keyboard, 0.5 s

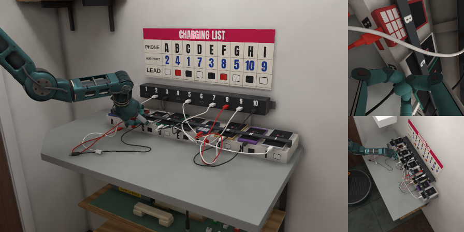R -134 435 1213, 49 67 56, 84 -52 -11, 10, tips 0 -11 135, -9 -5 123, -16 9 138. Base. Camera 491, -1 33 95, 100 3 0

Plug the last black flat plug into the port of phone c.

> a4 f2 s8 thumb 0 -14 8 index 0 0 -2 middle -25 11 22
